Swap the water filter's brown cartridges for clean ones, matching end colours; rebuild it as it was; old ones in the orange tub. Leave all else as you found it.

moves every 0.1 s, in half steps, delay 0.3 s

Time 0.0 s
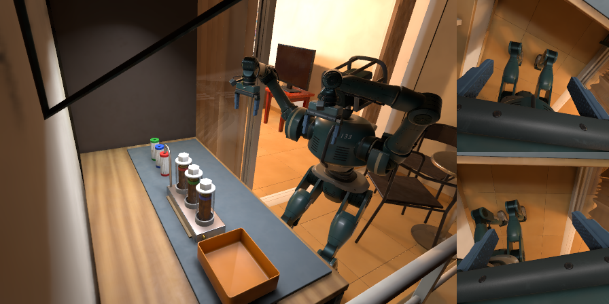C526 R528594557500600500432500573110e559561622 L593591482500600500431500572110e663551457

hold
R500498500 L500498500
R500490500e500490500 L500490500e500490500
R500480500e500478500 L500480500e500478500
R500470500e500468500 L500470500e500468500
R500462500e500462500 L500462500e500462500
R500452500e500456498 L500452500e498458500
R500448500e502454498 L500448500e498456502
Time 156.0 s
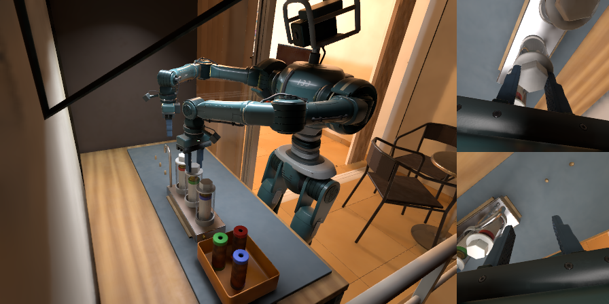C526 R448605504500600500482500598056e475552575 L480615451500600500421500439035e544550413

L500502502500608500500
L500502502500608500500
L500502502500608500500
L500502502500608500500
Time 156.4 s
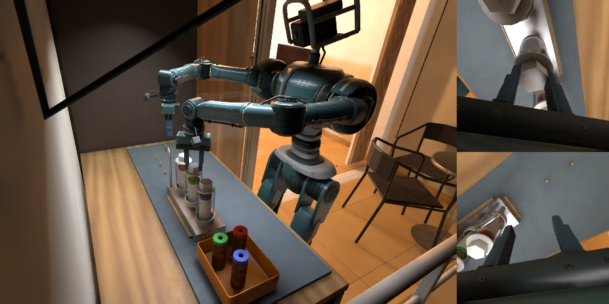C526 R448605504500600500482500598056e475552575 L480615451500600500403500523035e544551413

L500502500500610500500
L500502500500608500500
L500502500502606500500
L500502500502602500500
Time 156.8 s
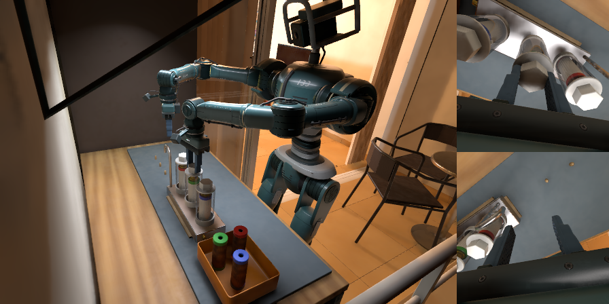C526 R448605504500600500482500598056e475552575 L480615451500600500440500580035e544552413

L500502500502564500500
hold
hold
L500502500502500500500
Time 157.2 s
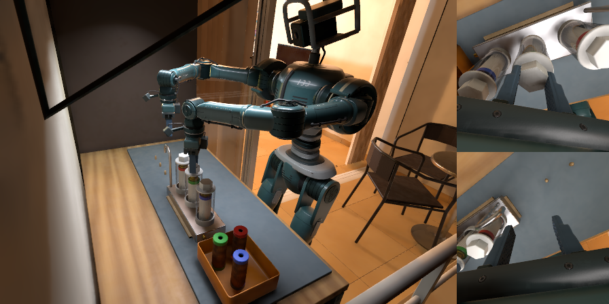C526 R448605504500600500482500598056e475552575 L480615451500600500514500599035e544553413

hold
L500502500500500500514
hold
hold
L500500500
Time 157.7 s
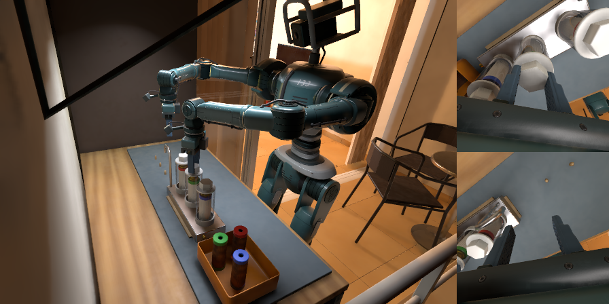C526 R448605504500600500482500598056e475552575 L480615451500600500524500597035e544553413

L500500500502492500500
L500500500500454500500e502490500
L500500500500414500500
L500498502500394500500
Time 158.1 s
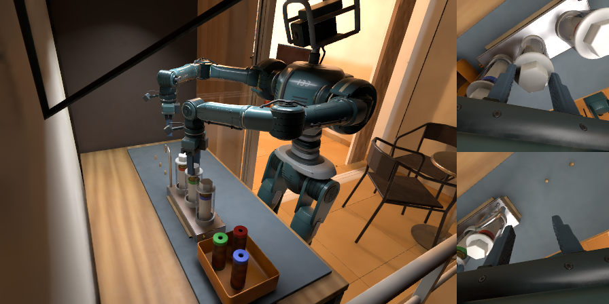C526 R448605504500600500482500598056e475552575 L480616452500600500524500597049e544553413

L500500500500390500500
L500500498500390500500
L500500500500392500500
L500500500500392500500
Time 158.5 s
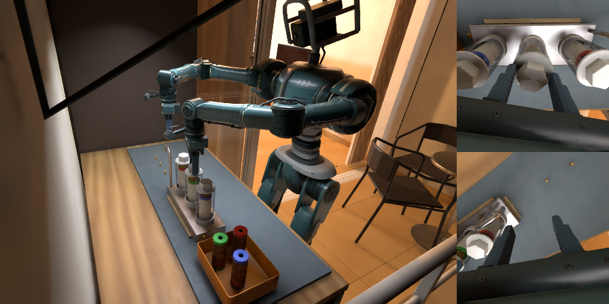C526 R448605504500600500482500598056e475552575 L480616452500600500463500593049e544552413

L500500500500392500500
L500500500500392500500
L500500500500390500500
L500500500500390500500e498490502
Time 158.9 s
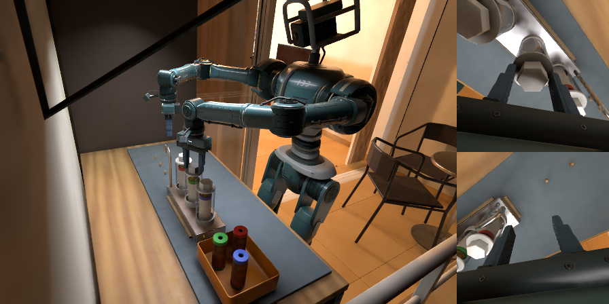C526 R448605504500600500482500598056e475552575 L480616452500600500408500538049e544552413

L500500500500390500500
L498500500500390500500
L500500500500392500500
L500500500500392500500
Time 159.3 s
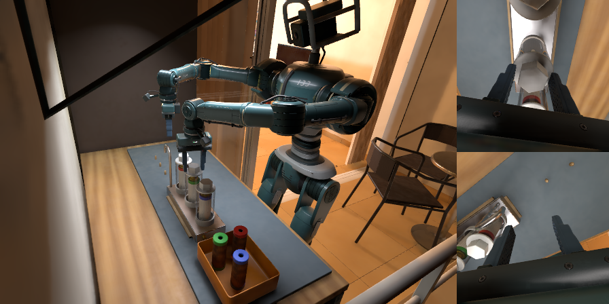C526 R448605504500600500482500598056e475552575 L480616451500600500409500460049e544551413

L500500500500390500500
L500500500500392500500
L500500500500390500500e497488505
L500500500500388500500
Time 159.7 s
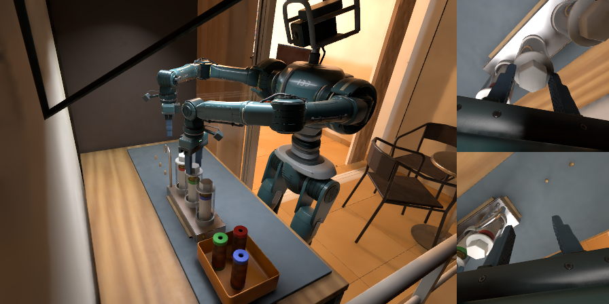C526 R448605504500600500482500598056e475552575 L480616451500600500465500406049e544549413

L500498500500390500500
L500500500500390498500
L500500500500392498500
L500500500500392500500
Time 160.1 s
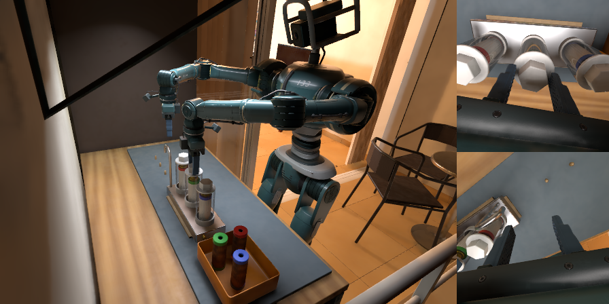C526 R448605504500600500482500598056e475552575 L480616452499600500553501415049e544547414

L500500500500390500500
L500500500500390500500
L500500500500398500500
L500500500500436500500
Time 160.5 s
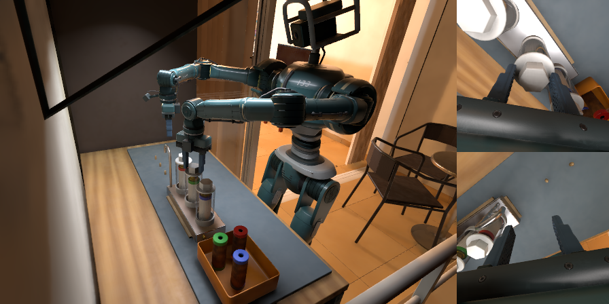C526 R448605504500600500482500598056e475552575 L480616452500600501595501469049e543546414

L500500500500476498500
hold
L500500500500500500460
L500500500500500500460
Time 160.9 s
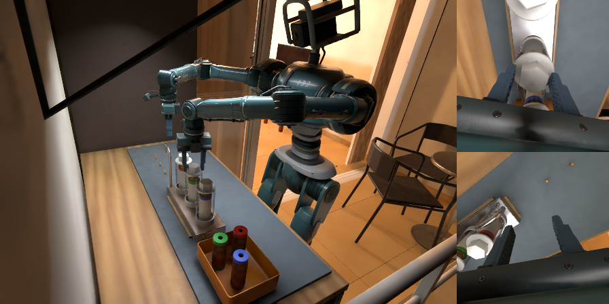C526 R448605504500600500482500598056e475552575 L480616451500600501596500527049e543545414

L500500500500500500460
L500500500500502500460
hold
hold
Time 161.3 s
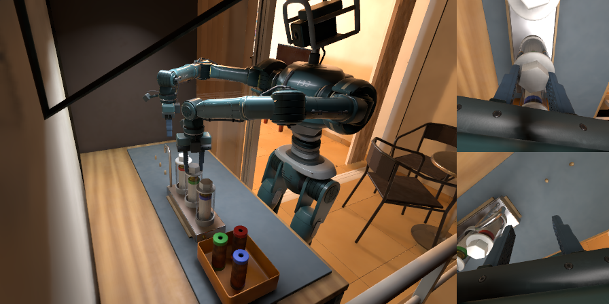C526 R448605504500600500482500598056e475552575 L480616452500600501596499528036e543545415

L498500500500506502500
L498500500500544502500
L498500500500586502500
L498500500500606502500
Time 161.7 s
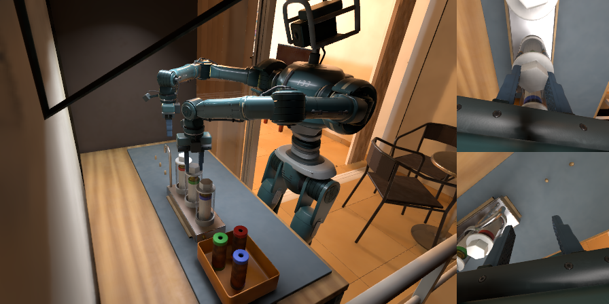C526 R448605504500600500482500598056e475552575 L480616452500600501596499527035e543545415

L498500500500608502500
L498500500500610502500
L498500500502612502500e500504498
L498500500502610502500
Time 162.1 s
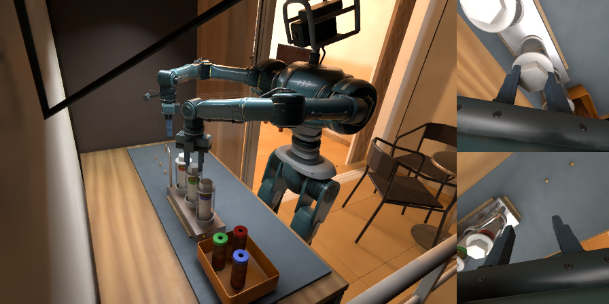C526 R448605504500600500482500598056e475552575 L480616452501600500594500467035e543546414

L498502500502610502500
L498502500502610502500
L498500500502608502500
L498502500502608500500
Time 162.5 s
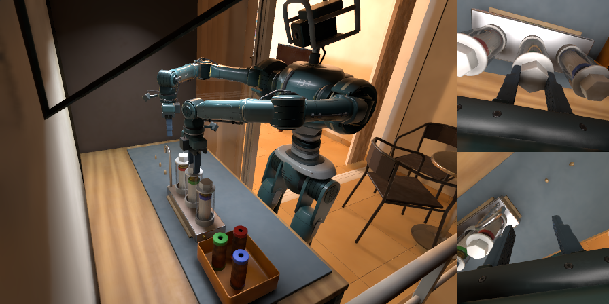C526 R448605504500600500482500598056e475552575 L480616451500600500540500409035e543547414

L498502500502610500500
L498502500502610500500
L498502500502610500500
L498500500502610500500
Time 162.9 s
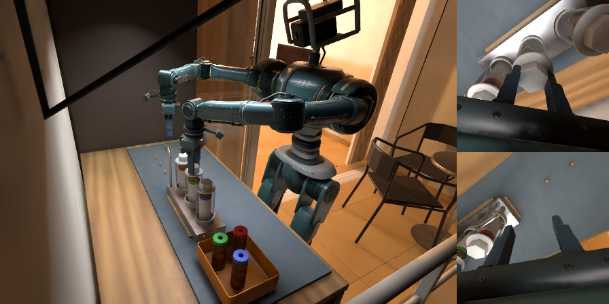C526 R449605504500600500482500598056e475552575 L480616451500600499453499412035e543550413

L498500502502608500500
L498500502502608498500
L498500502502610498500
L498500502502610498500
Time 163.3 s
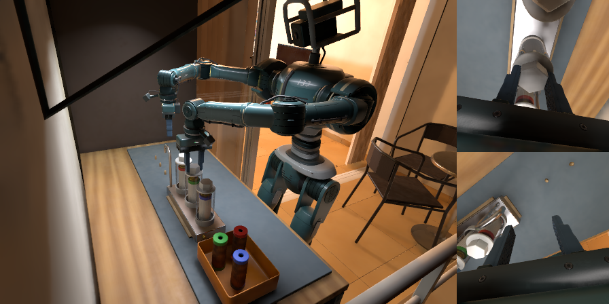C526 R448605504500600500482500598056e475552575 L480616451499600499407499464035e544551413

L498500502502610498500
L498500502502610498500
L498500502500610498500e500498502
L500500502500608498500
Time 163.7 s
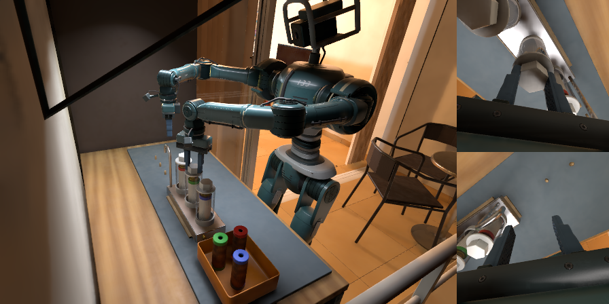C526 R448605504500600500482500598056e475552575 L480616451499600500414499551035e544552413

L500500500500612498500
L500500500500610498500
L500500500500604500500
L500500500500566500500
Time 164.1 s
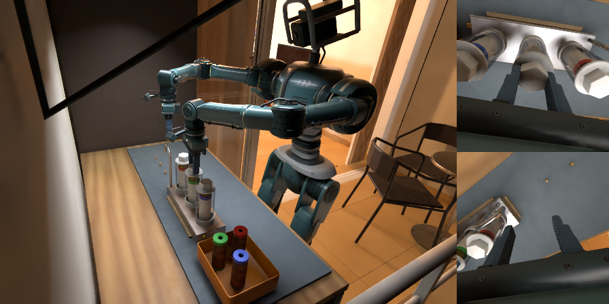C526 R448605504500600500482500598056e475551575 L480616451499600500468499595035e544552412

L498500500500524498500
hold
hold
L500500500500500500514
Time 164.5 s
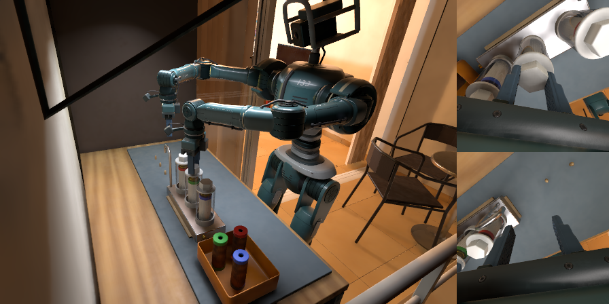C526 R448605504500600500482500598056e475552575 L480616451499600501526500597035e544553412

hold
hold
hold
L500500500500492500500
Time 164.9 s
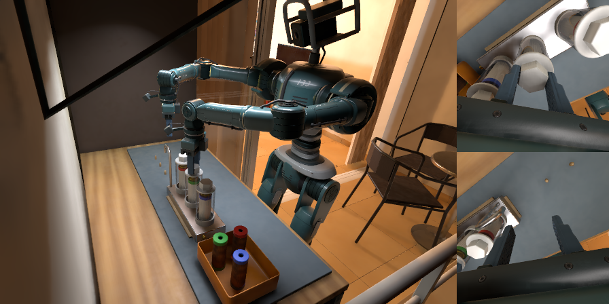C526 R448605504500600500482500598056e475552575 L480616451499600501527500596042e544553412

L500500500500454500500
L500500500500414500500
L500500500500394498500
L500500500500390498500
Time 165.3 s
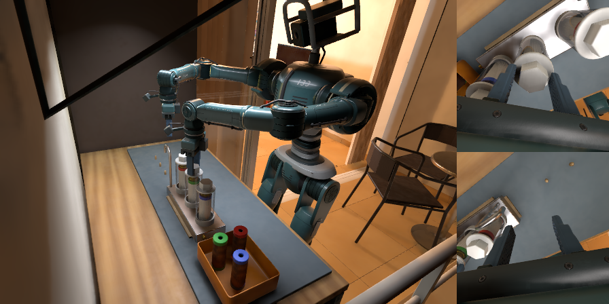C526 R448605504500600500482500598056e475552575 L480616451500600501521500598049e544553412

Re500500502 L500500500500390500500e498490502
L500500500500392500500
L500500500500392500500
L500502500500392500500
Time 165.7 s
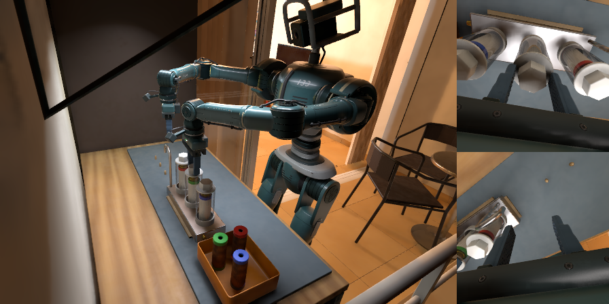C526 R448605504500600500482500598056e475552575 L480616451500600500447500585049e544553413

L500500500500392500500
L500500500500390500500
L500500500500390500500
L500500500500390500500
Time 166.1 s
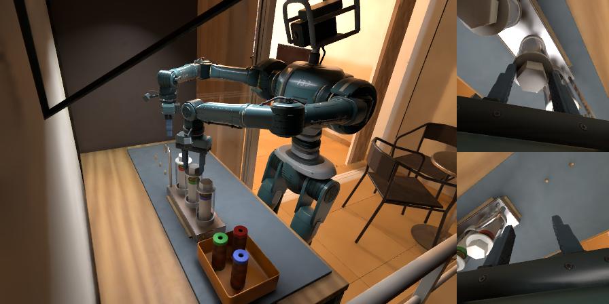C526 R448605504500600500482500598056e475552575 L480616451500600500402500522049e544552413

L500500500500390500500
L500500500500390500500
L500500500500392498500e499486504
L500500500500392498500
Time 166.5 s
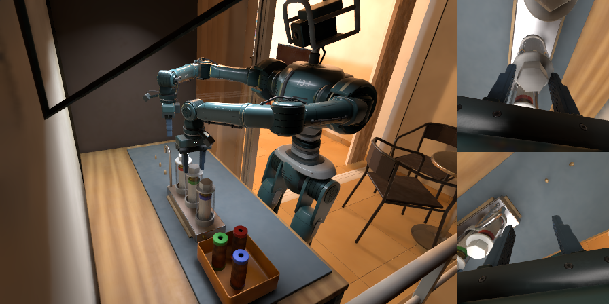C526 R448605504500600500482500598056e475552575 L480616452500600501423500436049e544551413

L500498500498390500500
L500500500498392500500
L500500500500390500500
L500500500500390500500
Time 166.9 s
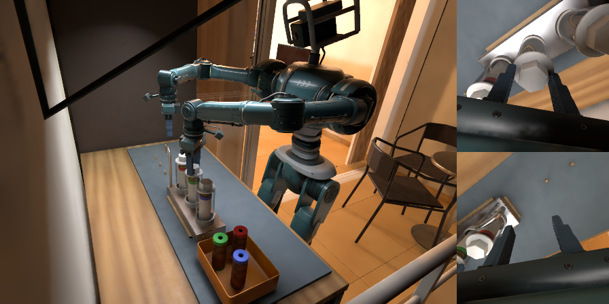C526 R448605504500600500482500598056e475552575 L480616452500600501483501402049e543549414

L500500500500392500500
L500500500500392500500
L500500500500392500500
L500500500500392500500
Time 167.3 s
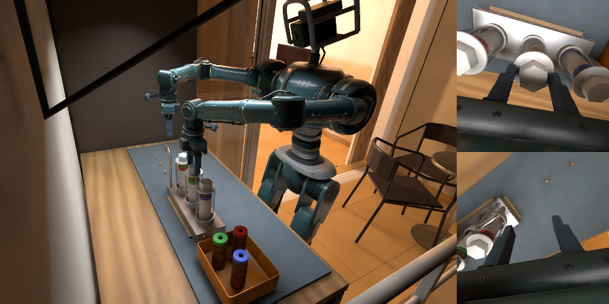C526 R448605504500600500482500598056e475552575 L480616451500600500559500419049e543548414

L500500500500390500500
L500500500500398498500
L500500502500436498500
L500500500500476500500
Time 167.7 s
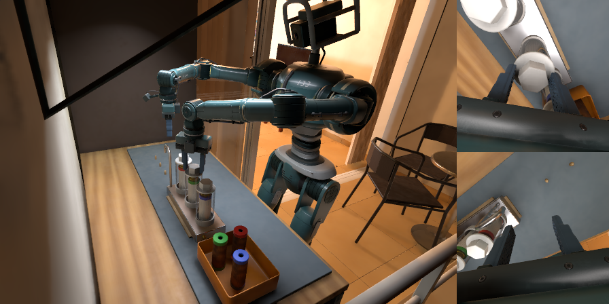C526 R448605504500600500482500598056e475552575 L480616451499600500599501486049e543546414

L500500500
L500500500500500500460
L500500500500502500460
L500500500500502500460
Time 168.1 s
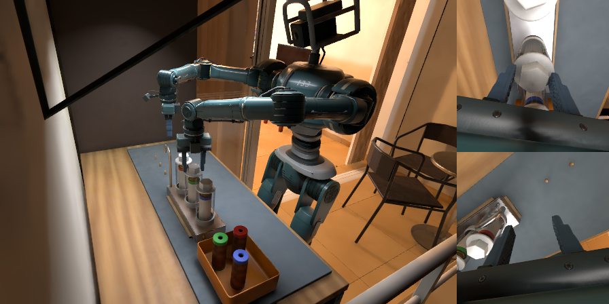C526 R448605504500600500482500598056e475552575 L480616451500600500597500526049e543545414

L500500500500500500464
L498500500500506500500
L498500500500544500500
L500500500500586500500
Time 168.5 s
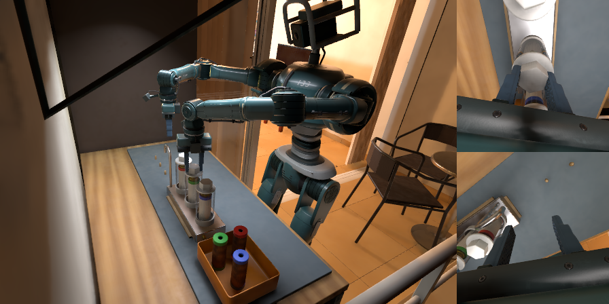C526 R448605504500600500482500598056e475552575 L480616452500600500597500525036e543545414

L498500500500606500500
L498500500500610500500
L498500500500608500500
L498500500502610500500e502504498
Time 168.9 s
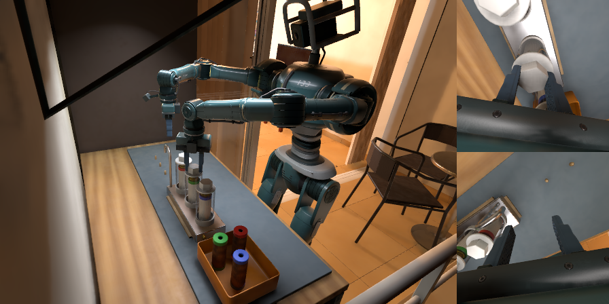C526 R448605504500600500482500598056e475552575 L480616452500600500599500483035e543546414

L498500500502608500500
L498500500502610500500
L498500500502608500500
L498500500502610500500
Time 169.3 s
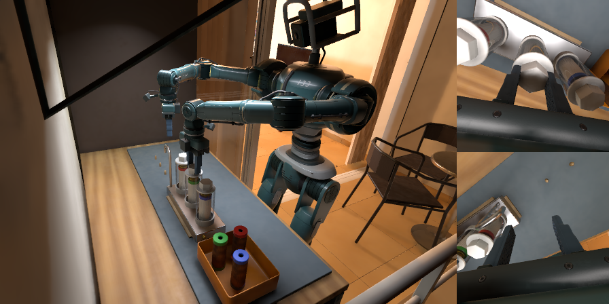C526 R448605504500600500482500598056e475551575 L480617452500600500548500412035e543548414

L498500500502608500500
L498500500502610500500
L498500500502610500500
L498500500502608500500
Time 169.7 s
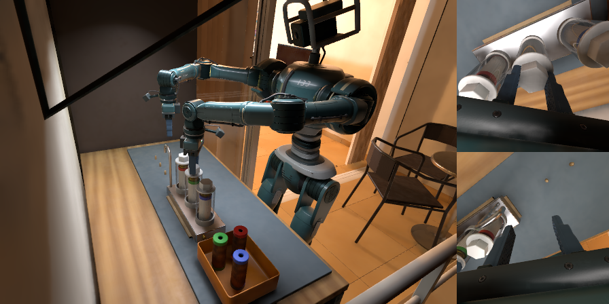C526 R448605504500600500482500598056e475552575 L480617451500600500480500402035e543549413

L498500502502608500500
L498500502502608500500
L498500502502610500500
L498500502502610500500
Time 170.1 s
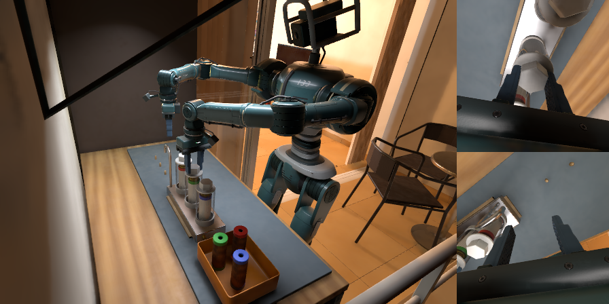C526 R448605504500600500482500598056e475552575 L480617451499600500416499446035e544551413

L498500502502610498500
L498500502502608498500e500498502
L498500502502608498500
L500500502500610498500
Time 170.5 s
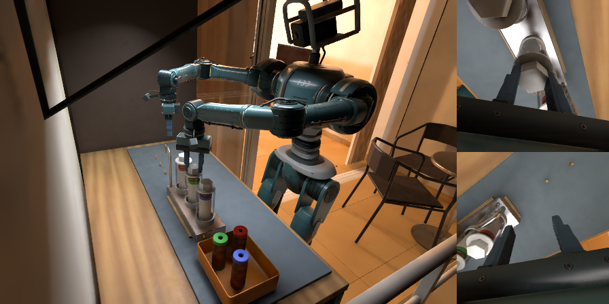C526 R448605504500600500482500598056e475552575 L480617451499600500403499524035e544552413

L500500502500608500500
L500500502500608498500
L500500500500610500500
L500500500500602500500
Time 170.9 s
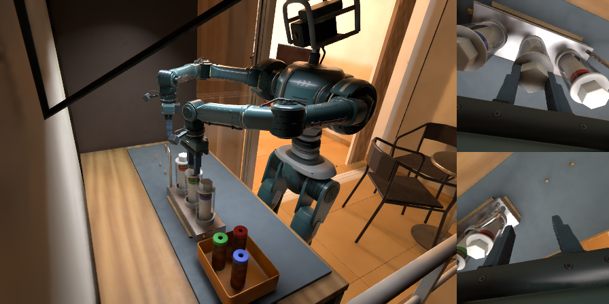C526 R448605504500600500482500598056e475552575 L480617451499600500458499591035e544553412

L500500500500564500500
L500500500500524500500
hold
hold
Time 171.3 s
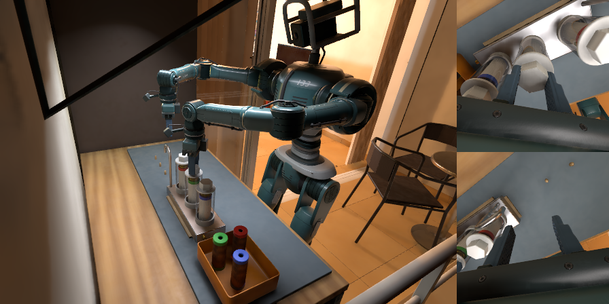C526 R448605504500600500482500598056e475552575 L480617451499600500522500598035e544553412

L500500500500500500514
hold
hold
hold
L500500500500478500500
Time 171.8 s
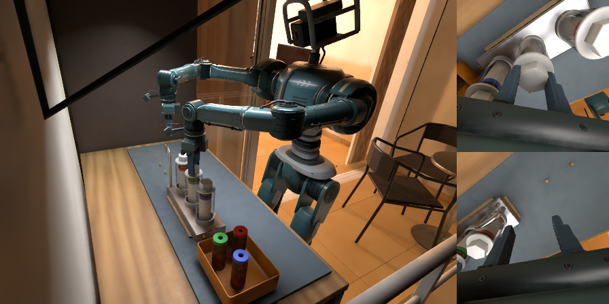C526 R448605504500600500482500598056e475552575 L480617451499600500526500597036e544554412

L500500500500436500500
L500500500500408498500
L500500500500398498500
L500500500500396500500
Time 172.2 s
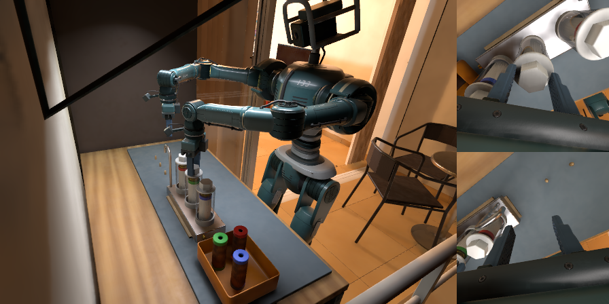C526 R448605504500600500482500598056e475552575 L480617451499600500520500598049e544554412

L500500500500398500500e500492500
L500500500500398500500
L498500500500396500500
L500502500500396500500
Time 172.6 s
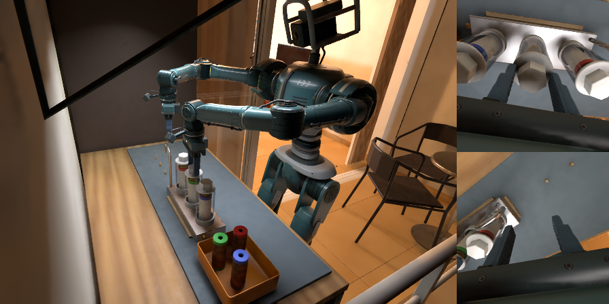C526 R448605504500600500482500598056e475552575 L480617452500600500451500587049e544553413

L500500500500396500500
L500498500500396500500
L500498500500396500500
L500500500500398500500e498490502
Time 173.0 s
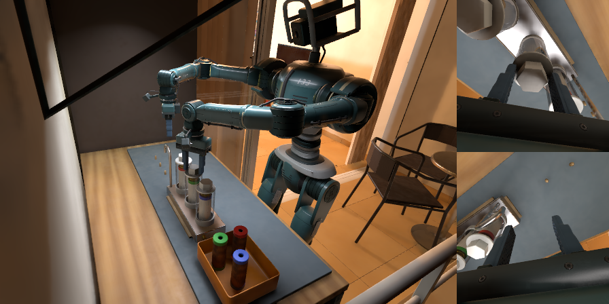C526 R448605504500600500482500598056e475551575 L480617452500600501405500530049e544552413

L500502500500398500500
L500500500500396498500
L500498500500396500500
L500500500498398500500
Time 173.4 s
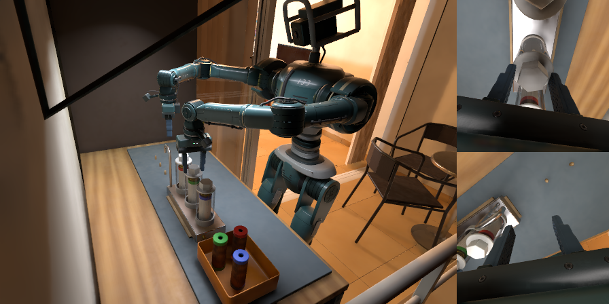C526 R448605504500600500482500598056e475551575 L480617451500600501410500456049e544551413

L500500500500396500500
L500500500500398500500
L500500500500396500500
L500500500500398498500
